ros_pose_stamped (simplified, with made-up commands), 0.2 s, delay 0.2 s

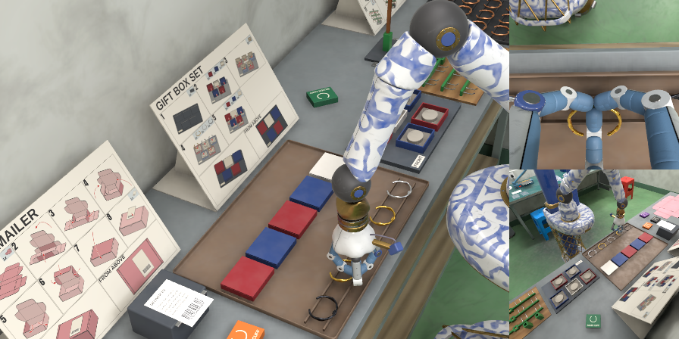R 352 250 24, -7 -1 -100, 52 85 -4, 3, tips 0 -10 132, 9 4 132, -9 5 132. Base. Camera -44 1222 1172, 42 -65 -63, -86 -50 -6
pose: {position: {x: 0.3522, y: 0.2504, z: 0.0236}, orientation: {x: -0.271, y: -0.962, z: 0.011, w: 0.031}}
gripper: {position: 0.0034}
thumb: {thumb_x: 0.0000, thumb_y: -0.0097, thumb_z: 0.1316}
index: {index_x: 0.0085, index_y: 0.0037, index_z: 0.1319}
middle: {middle_x: -0.0087, middle_y: 0.0050, middle_z: 0.1316}
base: {forward: 0.0000, left: 0.0000, turn_left: 0.000}

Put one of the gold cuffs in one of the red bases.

pose: {position: {x: 0.3573, y: 0.2329, z: 0.0818}, orientation: {x: -0.275, y: -0.961, z: 0.011, w: 0.031}}
gripper: {position: 0.0000}
thumb: {thumb_x: 0.0000, thumb_y: -0.0079, thumb_z: 0.1307}
index: {index_x: 0.0055, index_y: 0.0046, index_z: 0.1308}
middle: {middle_x: -0.0057, middle_y: 0.0020, middle_z: 0.1296}
base: {forward: 0.0000, left: -0.0002, turn_left: 0.000}
